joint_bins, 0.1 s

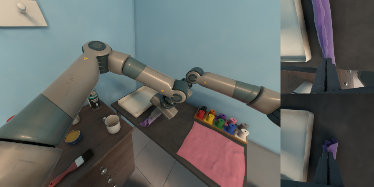R joints 88 34 -84 95 -93 71 -87, 692 -80 938, 21 36 -91, -47 -78 -41, 2. L joints 108 6 -107 110 -86 93 -111, 521 23 938, 21 35 -91, -47 -78 -41, 2. Torso joints 640. Base. Head 11 36. Camera 142 16 1381, 79 16 -59, 20 -98 0

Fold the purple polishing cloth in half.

127 131 127 130 127 125 128 10 127 125 127 128 127 128 131 9 128 128 128 128 128 128
